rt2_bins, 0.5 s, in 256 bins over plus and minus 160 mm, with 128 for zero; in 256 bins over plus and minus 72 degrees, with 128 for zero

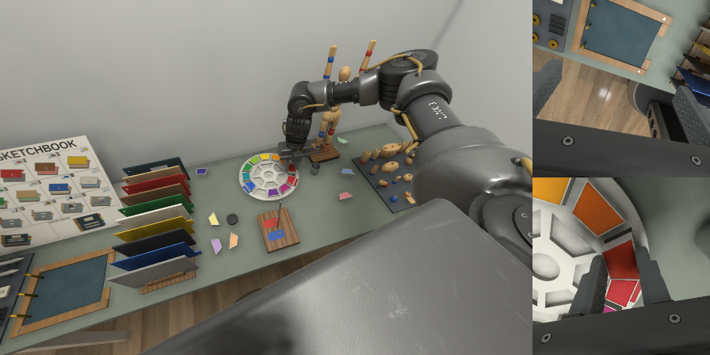R 528 -330 43, 0 0 -100, -26 -97 0, 29. L 456 440 309, 0 0 -100, 0 -100 0, 110. Base. Head -25 53. Camera 118 -31 638, 54 -25 -80, -42 -91 0

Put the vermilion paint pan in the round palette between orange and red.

0 128 128 118 128 128 128 197 128 128 128 128 128 128 0 128 128 128 128 128
